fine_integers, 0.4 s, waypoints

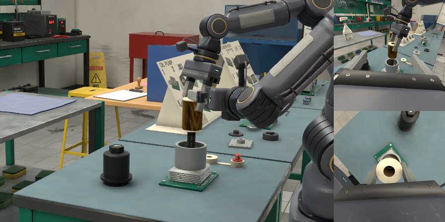R 484 22 216, 12 28 -95, 91 -42 -1, 55. L 348 182 283, 72 -69 -8, -70 -72 -6, 110. Camera -162 1373 514, 46 -86 -21, -88 -48 3
48405,2211,21632,-24802,-15836,-3838,5514,34805,18219,28288,18457,-8079,17449,11000

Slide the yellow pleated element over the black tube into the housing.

48346,2192,15961,-24809,-15839,-3832,4926,34831,18231,28279,18453,-8086,17460,11000
